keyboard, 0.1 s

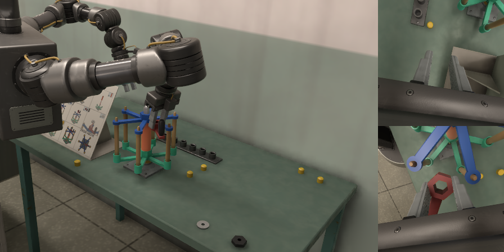R -75 532 1227, -19 97 18, 69 0 72, 36. L -211 538 1588, 32 91 -25, -62 0 -78, 29. Base. Camera 766, 2 40 92, 100 -6 0

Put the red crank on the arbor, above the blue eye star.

R> a6 r10 w11 q4 x10
